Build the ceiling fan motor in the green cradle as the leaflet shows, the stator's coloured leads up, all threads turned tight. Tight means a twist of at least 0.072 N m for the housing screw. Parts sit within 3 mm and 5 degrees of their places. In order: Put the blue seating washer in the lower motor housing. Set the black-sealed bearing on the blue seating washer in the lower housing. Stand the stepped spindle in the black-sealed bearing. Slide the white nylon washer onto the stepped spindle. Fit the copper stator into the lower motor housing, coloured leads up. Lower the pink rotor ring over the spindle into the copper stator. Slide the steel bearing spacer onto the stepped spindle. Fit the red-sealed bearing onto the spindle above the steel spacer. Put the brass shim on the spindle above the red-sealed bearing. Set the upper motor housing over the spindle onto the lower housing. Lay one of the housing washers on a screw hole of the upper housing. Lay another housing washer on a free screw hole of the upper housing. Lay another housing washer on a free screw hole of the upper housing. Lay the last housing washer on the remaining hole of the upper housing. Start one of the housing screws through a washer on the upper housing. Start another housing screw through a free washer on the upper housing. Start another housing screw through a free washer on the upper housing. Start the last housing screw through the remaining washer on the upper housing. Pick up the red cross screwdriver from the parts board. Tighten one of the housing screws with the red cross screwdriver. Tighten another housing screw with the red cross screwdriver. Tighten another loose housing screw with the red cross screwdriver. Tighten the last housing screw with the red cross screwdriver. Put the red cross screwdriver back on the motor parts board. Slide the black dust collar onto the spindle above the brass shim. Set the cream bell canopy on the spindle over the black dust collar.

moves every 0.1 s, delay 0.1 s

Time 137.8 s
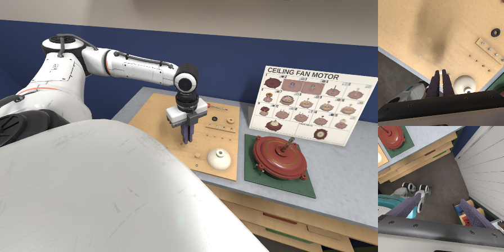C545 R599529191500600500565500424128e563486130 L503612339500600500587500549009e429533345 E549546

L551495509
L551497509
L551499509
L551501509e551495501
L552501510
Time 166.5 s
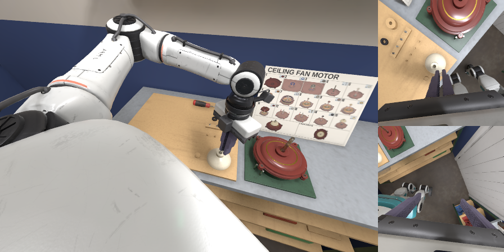C545 R599529191500600500565500424128e563486130 L535602320500600500549500413009e466525348 E549546

L542476500
L543478500
L545480500
L545481500
L546482499
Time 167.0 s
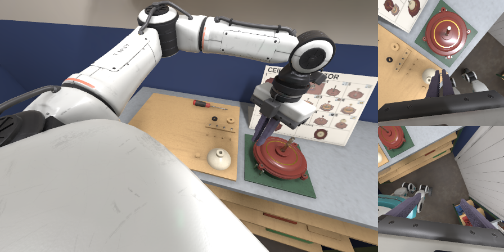C545 R599529191500600500565500424128e563486130 L559590320499600500549500413009e488521341 E549546

L547483499e540493476
L547487500e541495472
L546491500e538499470
L538497501
L529501501
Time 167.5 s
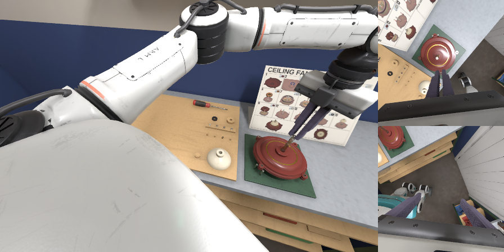C545 R599529191500600500565500424128e563486130 L584583319499600499549500413009e509520326 E549546

L516503501
hold
hold
hold
L500500501 B501500500
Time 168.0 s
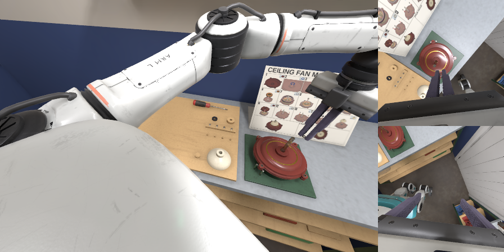C545 R599529191500600500565500424128e563486130 L588584320500600500549500413009e513521322 E549546

B510500500
B524500500
B538500500
B548500500
B550500500
